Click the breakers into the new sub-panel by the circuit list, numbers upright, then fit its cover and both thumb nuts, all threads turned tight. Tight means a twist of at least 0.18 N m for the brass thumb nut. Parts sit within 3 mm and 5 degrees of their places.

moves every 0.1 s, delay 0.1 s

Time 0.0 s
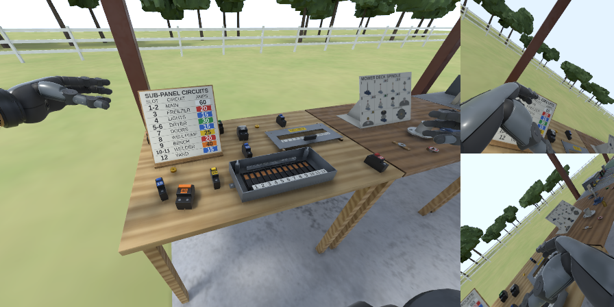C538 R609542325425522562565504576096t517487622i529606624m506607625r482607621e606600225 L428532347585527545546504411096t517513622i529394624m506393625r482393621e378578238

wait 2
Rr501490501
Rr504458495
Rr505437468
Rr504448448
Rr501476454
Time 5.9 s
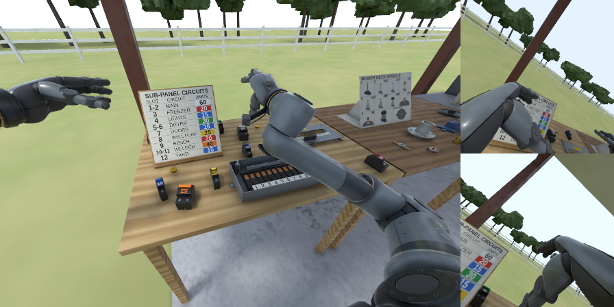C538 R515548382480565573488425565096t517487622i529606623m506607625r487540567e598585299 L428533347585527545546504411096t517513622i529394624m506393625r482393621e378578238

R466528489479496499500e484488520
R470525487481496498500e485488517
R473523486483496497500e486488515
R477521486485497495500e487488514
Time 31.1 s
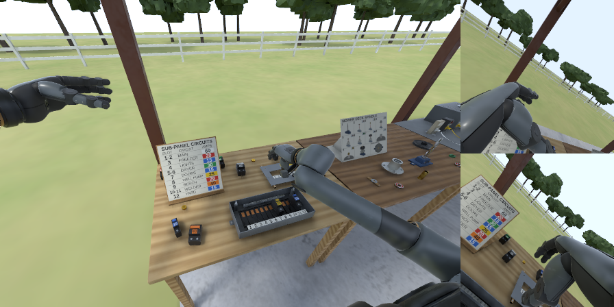C538 R544614375499594533468469589069t517504624i527590625m506589625r487540566e610594271 L428532347585527545546504411096t517513622i529394624m506393625r482393621e378577238

R453518489499498503500
R453518490499498503500
R453518490499497503500
R453518489499497503500
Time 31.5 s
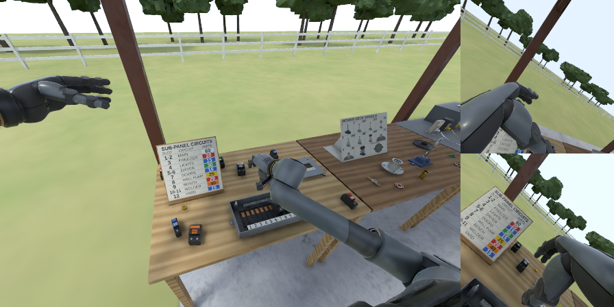C538 R523622371494595532466468588069t517504624i527590625m506589625r487540566e600604276 L428532347585527545546504411096t517513622i529394624m506393625r482393621e378577238

R453519489499497503500
R453518489499497503500
R453518490499497503500
R453519490499497504500e471514506
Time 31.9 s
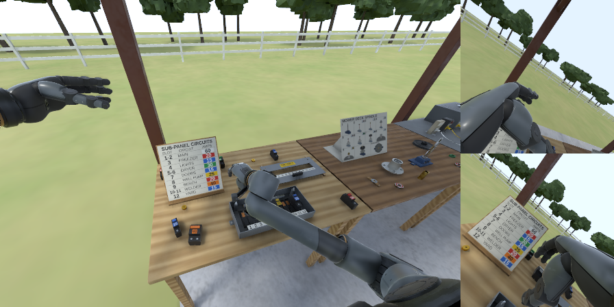C538 R503630366489595530463468587069t517504624i527590625m506589625r487540566e587613279 L428532347585527545546504411096t517513622i529394624m506393625r482393621e378577238

R453519489499497504500e471513505
R453518489499498503500e469512504
R453518490499498503500
R454519490497497501500
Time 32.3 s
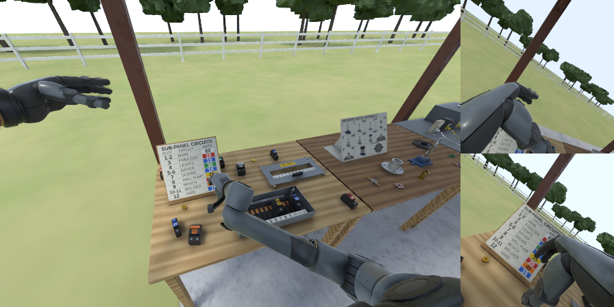C538 R481639362483594528462467586069t517504624i527590625m506589625r487540566e573618281 L428532347585527545546504411096t517513622i529394624m506393625r482393621e378577238

R456519490495497499500
R463516492494498498500
R471513495494499497500
R477512496494499496500
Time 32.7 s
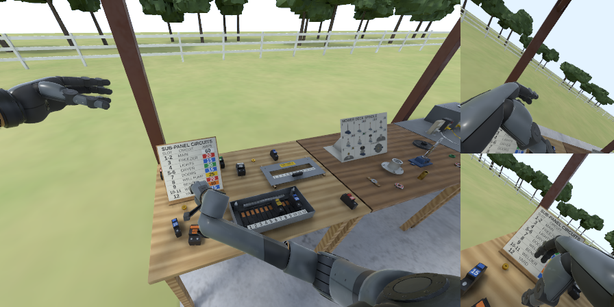C538 R465646358484596522459473587069t517504624i527590625m506589625r487540566e562620284 L428533347585527545546504411096t517513622i529394624m506393625r482393621e379577238

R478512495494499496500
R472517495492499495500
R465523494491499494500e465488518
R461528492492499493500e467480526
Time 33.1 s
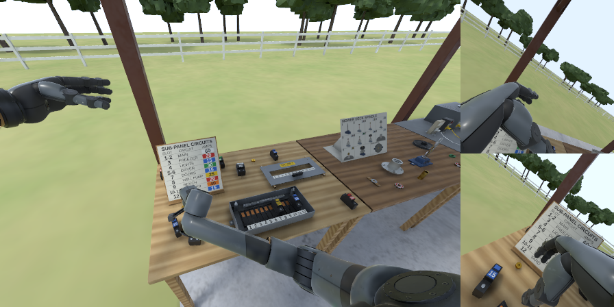C538 R452653356491599510456487589069t517504624i527590625m506589625r487540566e546617291 L428532347585527545546504411096t517513622i529394624m506393625r482393621e378577238

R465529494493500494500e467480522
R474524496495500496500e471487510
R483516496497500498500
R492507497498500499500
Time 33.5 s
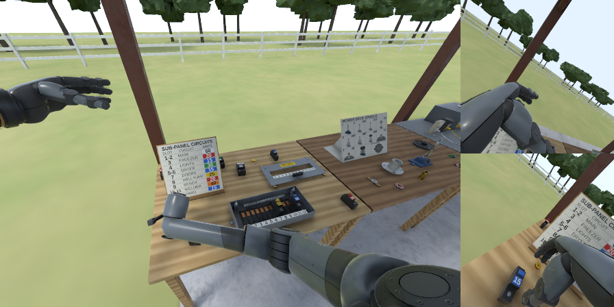C538 R440665353500600501455499589069t517504624i527590625m506589625r487540566e534611296 L428533347585527545546504411096t517513622i529394624m506393625r482393621e379577237

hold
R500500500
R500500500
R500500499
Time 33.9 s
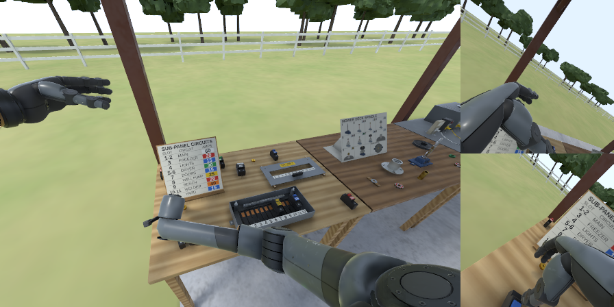C538 R438666352500600499455501589069t517504624i527589625m506589625r487540566e533610296 L428532347585527545546504411096t517513622i529394624m506393625r482393621e378577238

R503498494
R508496487
R513497478501500500500
R515500472
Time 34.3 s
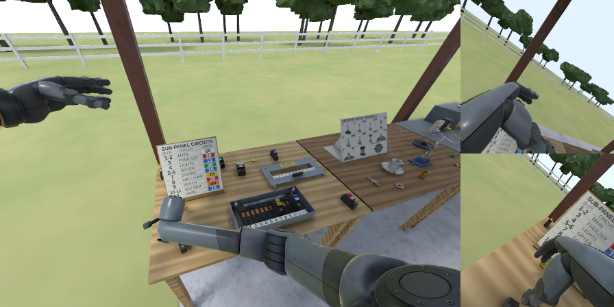C538 R440665349500600500455500589069t517504624i527590625m506589625r487540566e538613294 L428533347585527545546504411096t517513622i529394623m506393625r482393621e379578238

R513503475
R509505482
R504504491
hold
